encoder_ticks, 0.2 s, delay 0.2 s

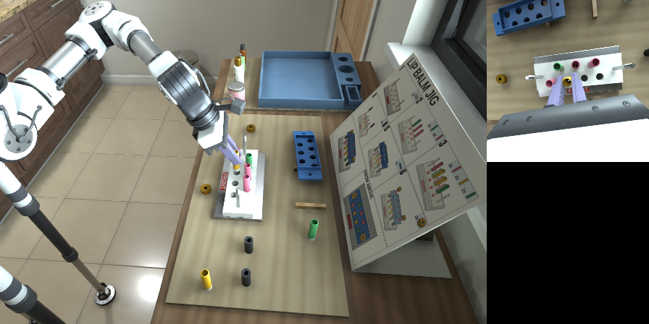R joints -46 105 83 125 97 72 -61, 698 -165 93, 42 -19 -89, -39 -92 1, 15. Torso joints 603. Camera 509 -675 612, 27 66 -70, 92 -40 -3
1526,3240,2993,3470,3156,2872,1357,15,603

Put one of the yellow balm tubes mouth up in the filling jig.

1527,3236,3000,3473,3165,2868,1353,9,603
